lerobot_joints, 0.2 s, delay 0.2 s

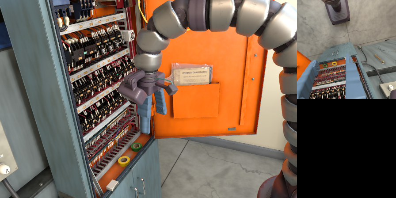R joints -10 4 4 20 -9 27 12, 506 31 405, 12 0 -99, 7 100 0, 101. Torso joints 212. Camera 157 630 833, 44 -79 -42, -89 -45 -7
{"j1.pos": -9.7, "j2.pos": 4.2, "j3.pos": 3.8, "j4.pos": 19.6, "j5.pos": -8.7, "j6.pos": 27.4, "j7.pos": 12.5, "grip.pos": 87, "t1.pos": 211.9}

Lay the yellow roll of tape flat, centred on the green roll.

{"j1.pos": -4.7, "j2.pos": 5.8, "j3.pos": 5.1, "j4.pos": 21.7, "j5.pos": -12.2, "j6.pos": 21.0, "j7.pos": 11.4, "grip.pos": 81, "t1.pos": 211.9}
